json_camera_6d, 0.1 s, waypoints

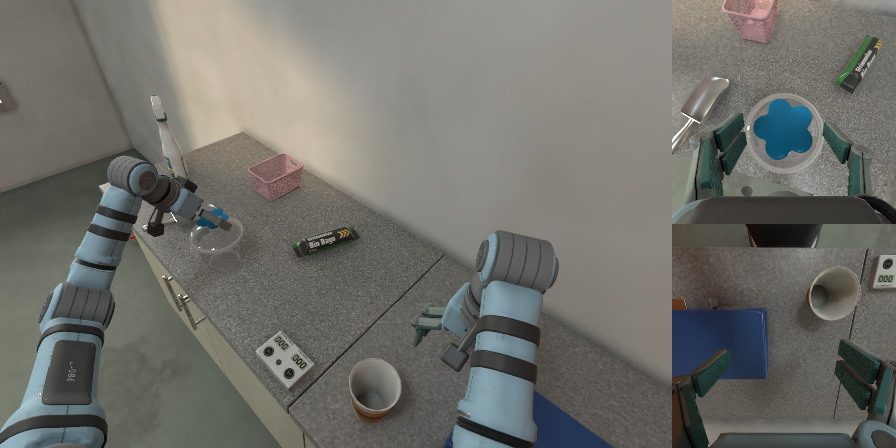R 182 213 515, -3 74 67, -72 -48 50, 120. L -301 -13 817, 25 31 92, 87 35 -35, 96. Camera 707, 3 -74 -67
{"right": {"position": [0.182, 0.213, 0.515], "rotation": [-0.698, 0.467, -0.542, -0.715, -0.484, 0.505], "gripper": 0.120}, "left": {"position": [-0.301, -0.013, 0.817], "rotation": [0.428, -0.885, 0.184, 0.869, 0.347, -0.352], "gripper": 0.096}}

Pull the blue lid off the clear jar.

{"right": {"position": [0.183, 0.213, 0.515], "rotation": [-0.699, 0.467, -0.542, -0.715, -0.484, 0.505], "gripper": 0.120}, "left": {"position": [-0.302, -0.014, 0.817], "rotation": [0.427, -0.885, 0.184, 0.870, 0.347, -0.352], "gripper": 0.056}}
